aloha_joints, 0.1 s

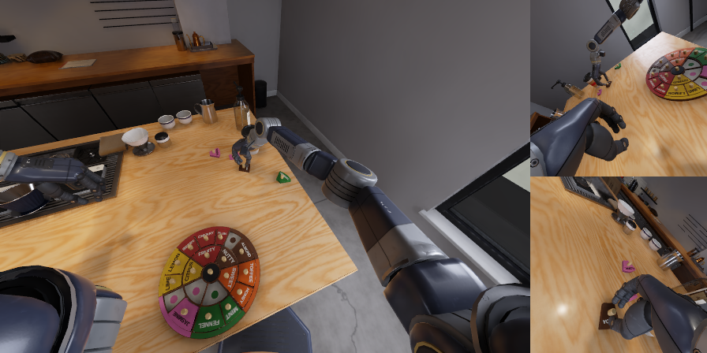R joints -10 76 -70 27 84 -53 -31, 649 117 990, 0 0 -100, 51 86 0, 21, tips 15 29 124, 23 65 126, 6 65 125, -10 40 66, -21 39 59. L joints 98 84 -70 84 117 -96 -65, 348 460 1151, 0 -1 -100, -54 84 0, 15, tips 15 -32 125, 24 -62 126, 6 -61 125, -9 -40 66, -21 -39 59. Torso joints 673. Base. Camera 111 5 1531, 65 2 -76, 3 -100 0
[1.708, 1.471, -1.213, 1.467, 2.050, -1.679, -1.140, 0.15, 0.015, -0.032, 0.125, 0.024, -0.062, 0.126, 0.006, -0.061, 0.125, -0.009, -0.040, 0.066, -0.021, -0.039, 0.059, -0.173, 1.318, -1.221, 0.476, 1.460, -0.920, -0.536, 0.22, 0.015, 0.029, 0.124, 0.023, 0.065, 0.126, 0.006, 0.065, 0.125, -0.010, 0.040, 0.066, -0.021, 0.039, 0.059, 0.673, 0.000, 0.000, 0.000]

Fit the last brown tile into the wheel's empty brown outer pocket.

[1.708, 1.471, -1.213, 1.467, 2.050, -1.679, -1.140, 0.15, 0.015, -0.032, 0.125, 0.024, -0.062, 0.126, 0.006, -0.061, 0.125, -0.009, -0.040, 0.066, -0.021, -0.039, 0.060, -0.182, 1.301, -1.214, 0.459, 1.458, -0.902, -0.554, 0.21, 0.015, 0.029, 0.124, 0.023, 0.064, 0.126, 0.006, 0.064, 0.125, -0.010, 0.040, 0.065, -0.021, 0.039, 0.059, 0.673, 0.000, 0.000, 0.000]
